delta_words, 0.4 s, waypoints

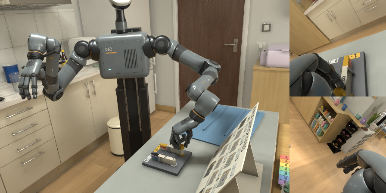R -470 271 900, 1 100 0, -9 0 -100, 96, tips 17 -13 122, 29 106 123, 6 107 125, -18 107 121. L 119 531 825, 0 100 -1, 100 0 2, 15, tips 17 -31 123, 25 -61 124, 6 -63 124, -14 -42 56. Base. Camera 596, -3 34 94, 100 7 0

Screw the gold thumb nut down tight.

R right 0t500500500 L right 1 near 1 cw 31 close 15t501484495i499507498m500509496r500500500
